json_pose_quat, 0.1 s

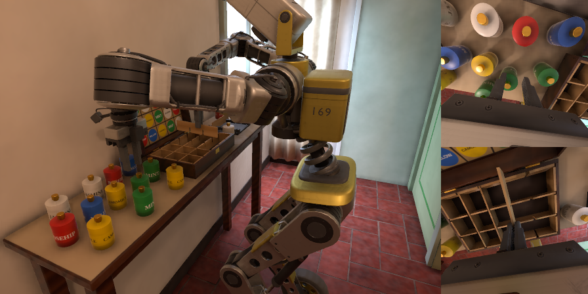R 371 -46 117, 4 -1 -100, -4 -100 1, 3. L 406 277 96, 0 0 -100, -1 -100 0, 34. Base. Camera -134 808 436, 41 -83 -39, -90 -43 -3
{"right": {"position": [0.371, -0.046, 0.117], "rotation": [0.004, 1.000, -0.019, 0.021], "gripper": 0.003}, "left": {"position": [0.406, 0.277, 0.096], "rotation": [0.001, 1.000, -0.005, 0.001], "gripper": 0.034}, "base": [0.000, 0.000, 0.000]}

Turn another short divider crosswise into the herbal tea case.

{"right": {"position": [0.370, -0.042, 0.102], "rotation": [0.002, 1.000, -0.008, 0.023], "gripper": 0.000}}
